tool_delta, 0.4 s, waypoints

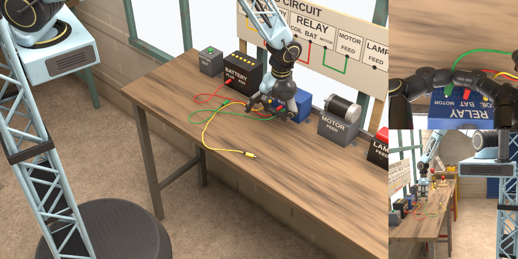R 201 1031 1222, -4 100 6, -76 -7 65, 0, tips 0 -13 158, 30 95 176, 0 8 160, -30 95 175. Base. Camera 1114, -5 66 75, 100 7 0

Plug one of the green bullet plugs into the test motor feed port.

R509348502499500501500t500515490i500500500m500478485r500500500 B500500500
